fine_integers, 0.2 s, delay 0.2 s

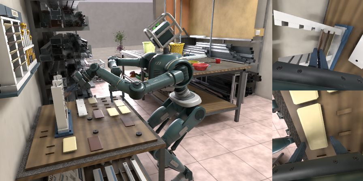R 384 -67 39, 1 0 -100, 100 -1 1, 74. L 708 52 184, 82 -1 -57, -57 0 -82, 4. Base. Camera 704 1266 532, -31 -90 -30, -94 34 -3
38431,-6675,3875,22277,22101,84,7406,70765,5205,18426,-16411,16503,-8645,404,0,0,0

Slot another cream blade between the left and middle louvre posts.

38433,-6658,3050,22333,22163,47,4650,73692,5150,16344,-16396,16507,-8668,4,1,25,0
